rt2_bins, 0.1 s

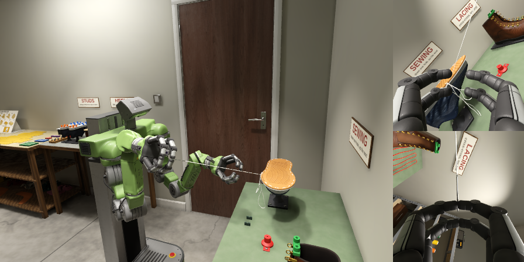R 549 -476 1204, 90 -43 0, 18 36 91, 0, tips 18 -7 130, 18 5 131, -18 6 130, -18 -6 130. L 654 -73 1005, 94 -35 0, -23 -62 -75, 22, tips 18 19 131, 18 -19 131, -18 -19 131, -18 19 131. Base. Camera 890 -1037 1444, -40 89 -24, 92 39 -5

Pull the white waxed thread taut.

0 119 108 138 128 128 128 255 128 128 128 128 128 128 128 128 128 128 128 128 128 122 132 144 122 123 211 128 128 128 128 128 128 128 128 128 128 128 128 128 128 128
